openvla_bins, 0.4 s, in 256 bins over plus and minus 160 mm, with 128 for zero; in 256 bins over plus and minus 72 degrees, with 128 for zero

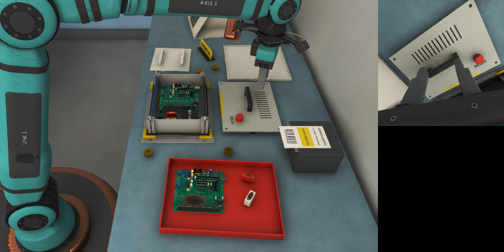R 211 -134 925, 0 71 70, -35 65 -67, 44. Camera 671, 0 -71 -70

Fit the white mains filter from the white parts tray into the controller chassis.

145 68 189 128 123 124 103
